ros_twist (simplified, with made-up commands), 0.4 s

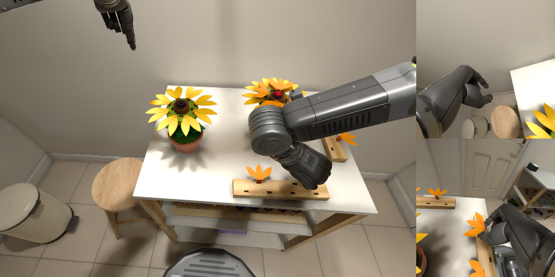R 358 -214 916, 32 -17 -93, -44 -90 1, 2, tips 15 34 124, 16 59 126, 6 44 72, -10 41 64, -21 40 58. L 622 263 1094, 0 0 -100, -94 -35 0, 8, tips 15 -31 125, 16 -63 125, 7 -44 74, -10 -41 66, -21 -39 59. Base. Head 5 49. Camera 96 7 1358, 61 5 -79, 8 -100 0

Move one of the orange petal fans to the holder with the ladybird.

right_twist: {linear: {x: 0.014, y: 0.037, z: 0.061}, angular: {x: 0.01, y: 0.01, z: -0.71}}
right_gripper: {position: 0.001}
right_thumb: {thumb_x: 0.000, thumb_y: 0.000, thumb_z: 0.000}
right_index: {index_x: 0.000, index_y: 0.000, index_z: 0.000}
right_middle: {middle_x: 0.000, middle_y: 0.000, middle_z: 0.000}
right_ring: {ring_x: 0.000, ring_y: 0.000, ring_z: 0.000}
right_little: {little_x: 0.000, little_y: 0.000, little_z: 0.000}
left_twist: {linear: {x: 0.000, y: 0.000, z: 0.000}, angular: {x: 0.00, y: 0.00, z: 0.00}}
left_gripper: {position: 0.007}
left_thumb: {thumb_x: 0.000, thumb_y: 0.000, thumb_z: 0.000}
left_index: {index_x: 0.000, index_y: 0.000, index_z: 0.000}
left_middle: {middle_x: 0.000, middle_y: 0.000, middle_z: 0.000}
left_ring: {ring_x: 0.000, ring_y: 0.000, ring_z: 0.000}
left_little: {little_x: 0.000, little_y: 0.000, little_z: 0.000}
cmd_vel: {linear: {x: 0.000, y: 0.000}, angular: {z: 0.000}}
head: {pan: 0.00, tilt: 0.00}
